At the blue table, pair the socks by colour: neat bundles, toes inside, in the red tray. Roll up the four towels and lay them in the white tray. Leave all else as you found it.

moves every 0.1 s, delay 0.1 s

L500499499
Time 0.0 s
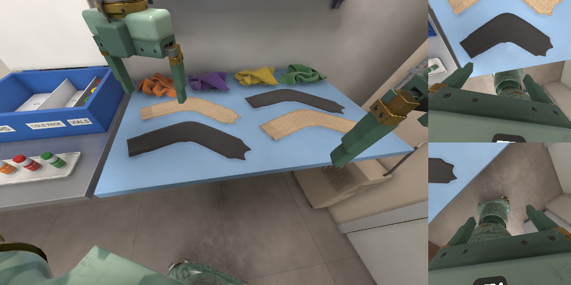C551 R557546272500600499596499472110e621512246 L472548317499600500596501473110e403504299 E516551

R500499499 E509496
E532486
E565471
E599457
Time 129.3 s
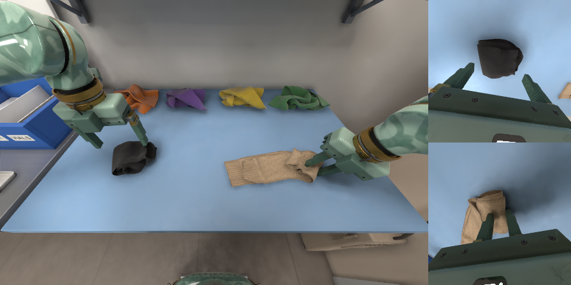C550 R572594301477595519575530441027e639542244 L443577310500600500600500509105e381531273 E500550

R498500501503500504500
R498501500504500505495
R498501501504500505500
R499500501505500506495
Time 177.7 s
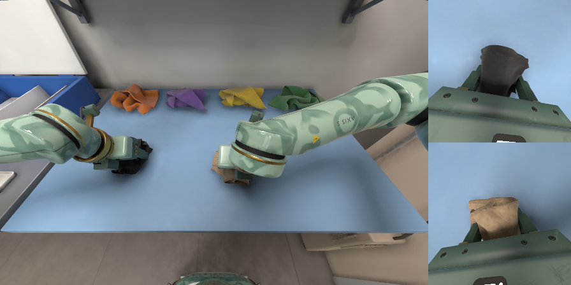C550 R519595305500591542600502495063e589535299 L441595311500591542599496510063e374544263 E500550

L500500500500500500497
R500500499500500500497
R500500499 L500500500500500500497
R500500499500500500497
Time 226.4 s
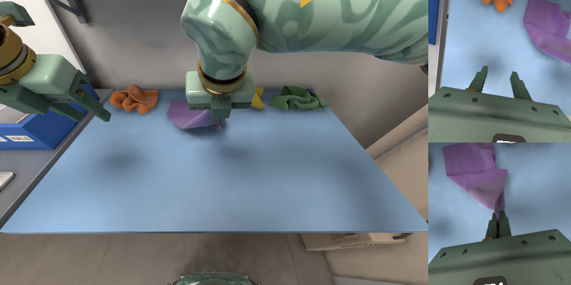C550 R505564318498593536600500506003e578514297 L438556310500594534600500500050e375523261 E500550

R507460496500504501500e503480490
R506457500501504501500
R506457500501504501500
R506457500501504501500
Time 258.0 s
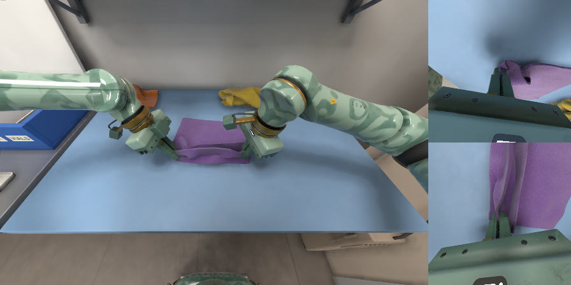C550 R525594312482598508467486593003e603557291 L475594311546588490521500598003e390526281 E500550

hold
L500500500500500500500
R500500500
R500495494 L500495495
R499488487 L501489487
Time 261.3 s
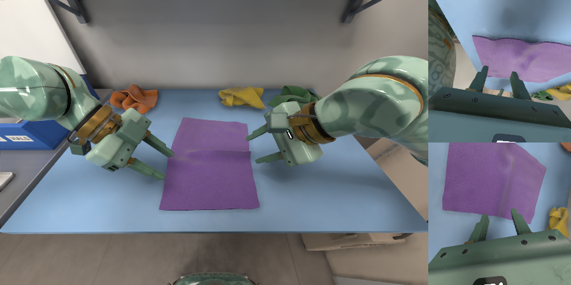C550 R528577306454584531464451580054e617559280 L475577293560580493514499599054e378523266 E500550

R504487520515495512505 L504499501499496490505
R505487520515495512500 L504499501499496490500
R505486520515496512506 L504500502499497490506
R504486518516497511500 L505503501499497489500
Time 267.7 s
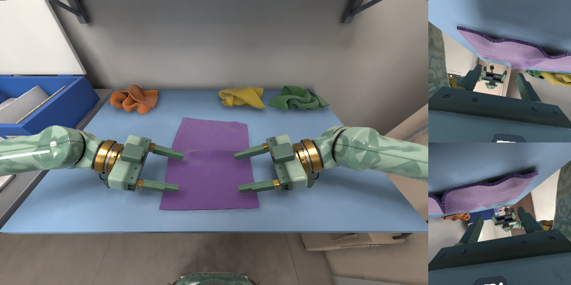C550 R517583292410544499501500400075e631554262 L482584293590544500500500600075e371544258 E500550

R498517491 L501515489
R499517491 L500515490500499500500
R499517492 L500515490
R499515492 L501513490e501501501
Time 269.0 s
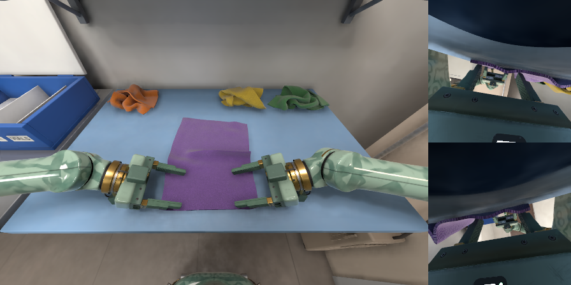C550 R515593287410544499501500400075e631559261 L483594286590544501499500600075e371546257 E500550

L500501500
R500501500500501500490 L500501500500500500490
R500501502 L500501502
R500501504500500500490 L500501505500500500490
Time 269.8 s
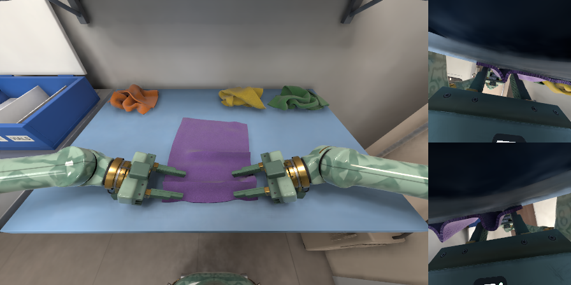C550 R515593289410544499500499400045e631559262 L483594289590543500499501600045e371547259 E500550

R500501507501500500490 L499501507500500501490
R500501507500500499490 L500501507500499500490
R500501507500500499490 L500501507500499500490
R500501507500500500490 L500501507500500501490
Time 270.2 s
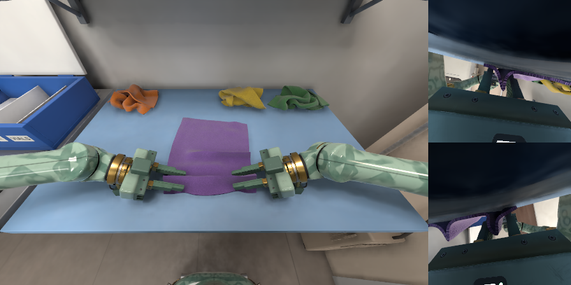C550 R515594292410544499501500400025e630560263 L483594292590543501499500600025e372548260 E500550

R501501507500500500490 L500501507500500501490
R501501507500500499492 L500501506501500500491
R500501504501501499492 L500501504501500500492
L500501502500500500494
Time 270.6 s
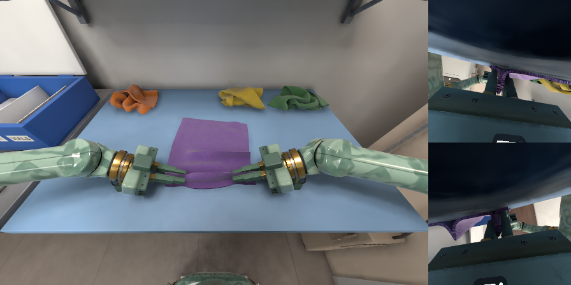C550 R516594295410544499501500400007e629560264 L483594294590544501499500600011e373548261 E500550

R500501500500500500500 L500501501500500501495
L500502500500500501495
hold
hold
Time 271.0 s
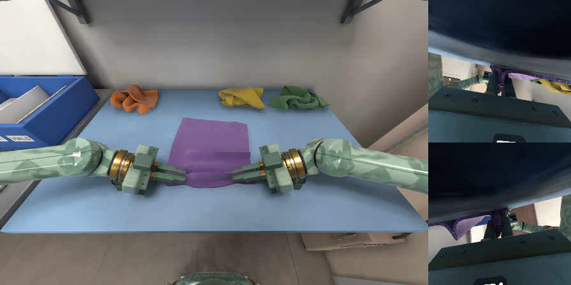C550 R516594295410543500500500400007e629560264 L483594294590544500499500600008e373548261 E500550

R500492502 L500492502500499499500
R501481504501500501500 L501481504500499498500
R502471506503502505500 L502471506502497495500
R502466508504506508500 L503466508504495492500
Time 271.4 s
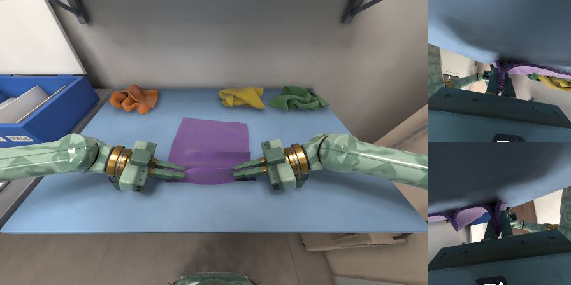C550 R516590295410543500500500400007e630559263 L483591295590543501498500600007e372547260 E500550

R502465512506508510500 L502464512506493490500
R502465515508508511500 L502465515508492489500
R503466517509508511500 L502466517510491489500
R502467518511509511500 L502467518511491489500
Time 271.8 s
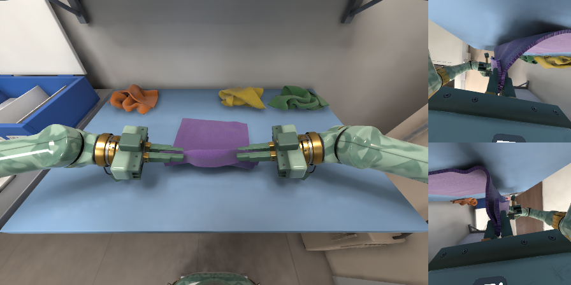C550 R517576300405530512490508401007e632557260 L484576300594530513489493599007e371547257 E500550

R502470518512508509500 L502469518512492491500e499512497
R502473518514508507500 L502472519514492492500
R502475519515508506500 L501474519515492494500
R502477517516507505500 L501477517516492495500
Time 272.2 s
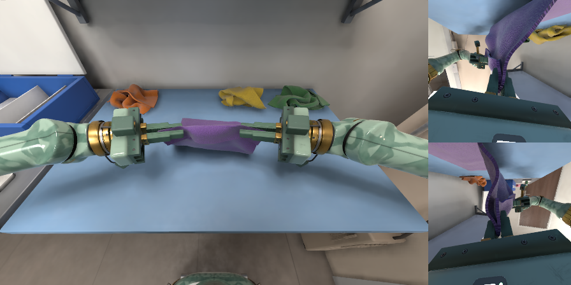C550 R518562309405513529475525406007e633556258 L485562309595512529474476594007e371550256 E500550

R501482515515506503500e499487506 L501481515515493497500
R500486513514506501500e499470509 L501486514514494499500
R501488512515505499500e499464509 L500489512514494502500
R501490510515505497500e499470507 L500491510515495503500
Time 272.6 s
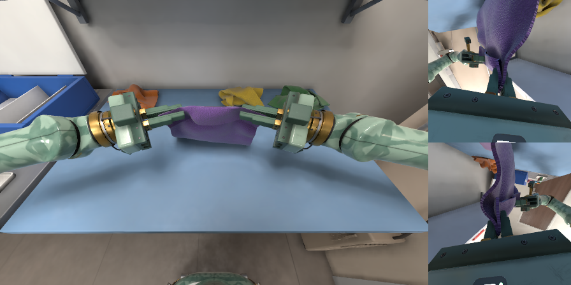C550 R518555315407504537467541415007e632550261 L485556315592503539466460585007e372551258 E500550

R502495509515504495500e497480506 L500494509516496505500
R501498508515503493500e498488504 L500497507516497507500
R500499504520502490500e498493503 L500499503520498510500
R500499501527501487500e500493501 L500500501526499513500
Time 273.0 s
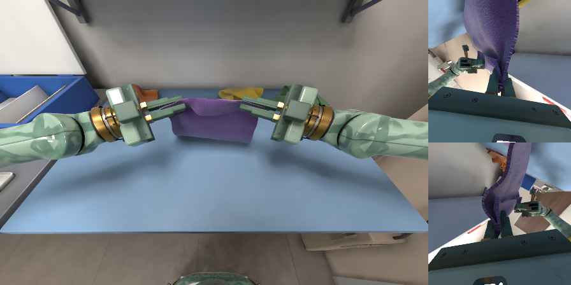C550 R518553320410501543467564430007e631540264 L485553319589500545466436569007e373548261 E500550

R500500499531500485500 L500500500530500515500
R500500500532500485500 L500500500532500516500
R500500499532500485500 L500499499532500516500
R500499499532500484500 L500499499531500516500
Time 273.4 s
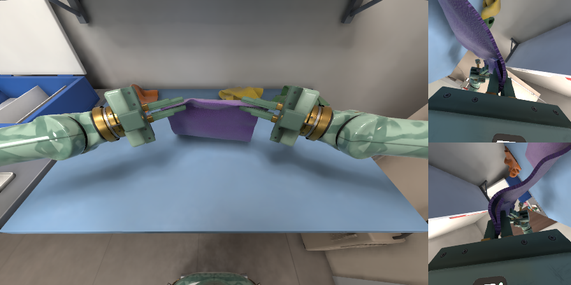C550 R518553320410500544484593467007e631538265 L485553320589500545483407533006e373545261 E500550

R500499499532500484500 L500499499532500516500
R500499500532500484500 L499500499532499516500
R500500500532500485500 L500500499532499516500
R500500499532500485500e499493501 L500499499531500516500
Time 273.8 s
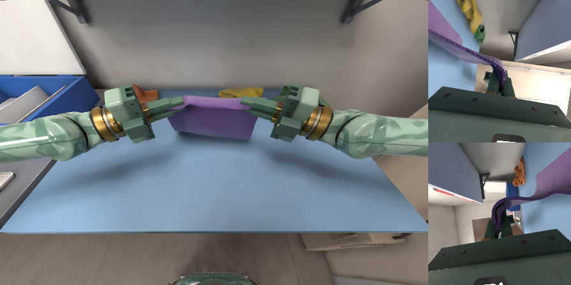C550 R518553320410500544506599513007e630535265 L485553319589500545506401487006e373542262 E500550

R501500499532500484500 L500499500531500516500
R500499499532500484500 L500500500532500516500
R500499500532500485500 L500500499532500516500
R500499500532500485500 L500500499532500516500
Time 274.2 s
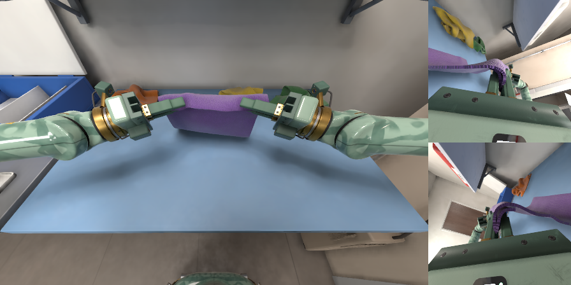C550 R518553320410500543527578556007e630533265 L485553320590500544527421445006e373540262 E500550

R500500499532500484500e497493502 L500499499532500516500
R500500499532500484500 L500499500532500516500
R500499499532500484500 L499499500532499516500
R500499499531500485500 L500499500531499515500
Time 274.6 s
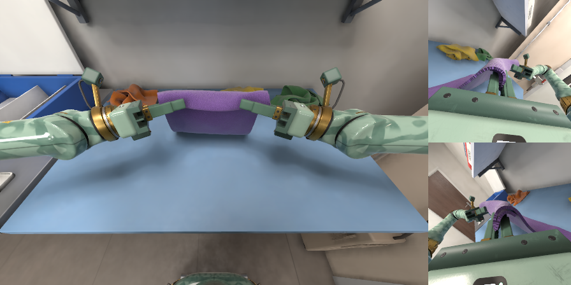C550 R518553320410500543540537584007e629530266 L485553319590500544541463417006e373538262 E500550

R500499499522500489500e501505499 L500499499523500511500
R501500500510501495500
R501500500
hold
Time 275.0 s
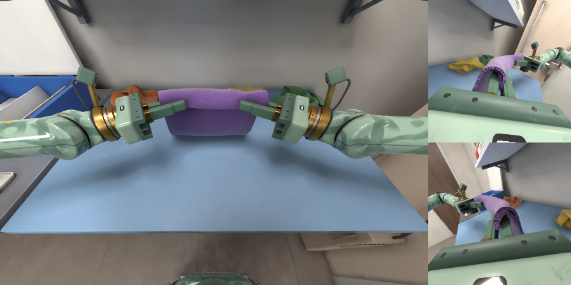C550 R518553320410500544543509590007e630532266 L485553320590500544544491411006e374536263 E500550

hold
hold
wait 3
R500499499515498493500 L501499499516501508500
R499498498531496485500 L502498498532502515500
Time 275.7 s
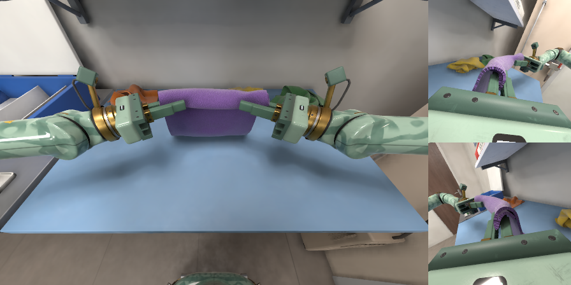C550 R518553320410500544543509590007e629532266 L485553320590500544544490411006e374536263 E500550

R499498499538496483500 L501498498538503518500
R499499499538497483500e499498501 L500499499538503517500
R500500499538497484500 L500499499538503516500e502498502
R501500500538496484500 L500499499538503516500
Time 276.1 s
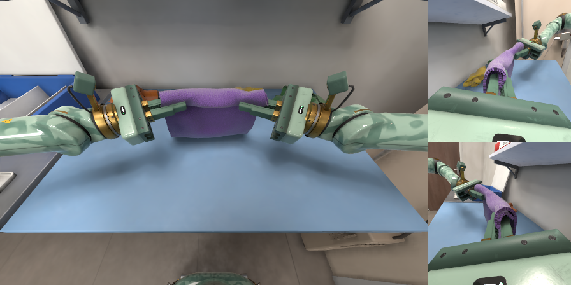C550 R517553320408500539535456583007e629532266 L486553319592500540536544418006e374537263 E500550

R501499500538496485500 L500500499539503516500
R500499499538497485500 L500500499539504515500
R500500499539497486500e501502500 L499500499539503514500
R501499499539497487500 L499499499539503514500
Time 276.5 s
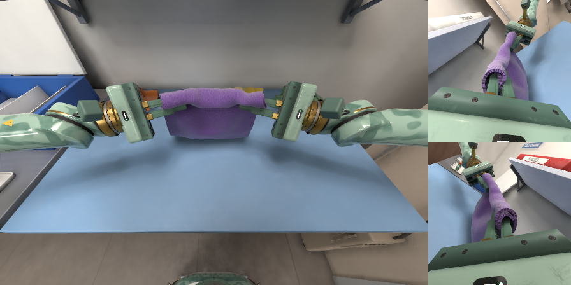C550 R517553320406501533516412546007e629532266 L486553319594500535517588455006e374536264 E500550

R501499500539498487500 L500500499539502514500e501502501
R501499500539500487500 L500499499539500513500
R501500499539500487500 L500499499539499513500
R500500499539500487500 L499499499539500513500
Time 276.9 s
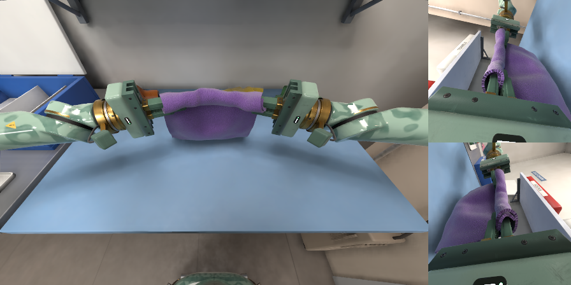C550 R518552320405501531496401489007e630535266 L486553319595500532497599511006e374538264 E500550

R500499500539500487500 L499499499539500513500
R500499499539500487500e501509499 L500500499539500512500
R500499499539500488500 L500500499539500512500
R500499500539500488500 L500500500539500513500e499505499
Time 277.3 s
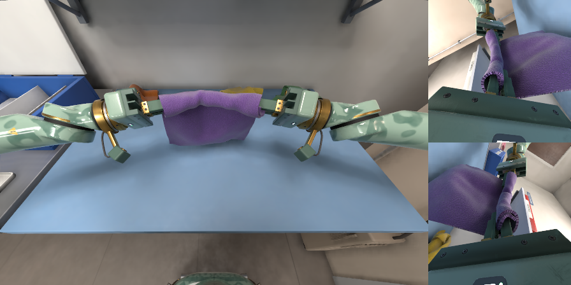C550 R518553320405501531479425437007e630539265 L486552319595500532479575563006e374542263 E500550

R501499500539500488500 L500499499539499513500
R501499499539500487500 L500499499540500513500
R500500499539500487500 L500500499540500513500
R500499499539500487500 L500499499539500512500
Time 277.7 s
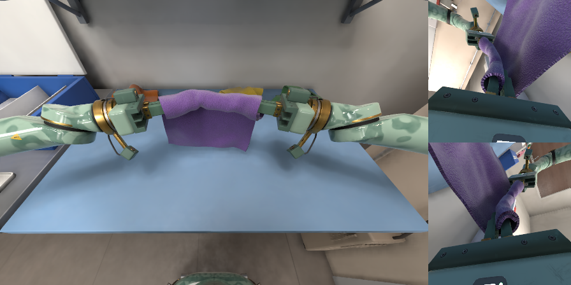C550 R518553320405500531470469410007e631544265 L486553319595500532470531590006e373545263 E500550

R500499499539500487500 L500499499539500512500
R500499499539500487500 L500499499539500513500
R500500500539501487500 L500500499539499513500
R500500500539503487500 L500500499539497513500
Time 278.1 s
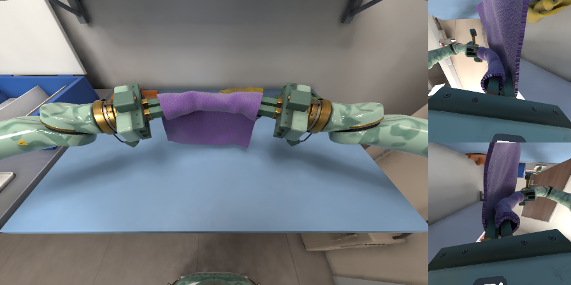C550 R518552319405500531471537412007e631547264 L486553319595500532471464588006e374548262 E500550

R500499499538504487500 L500500499539496514500
R500499499538504486500 L500500499539496515500
R500499499538504485500 L500500500538496515500
R500499500538504485500 L500500500538496515500
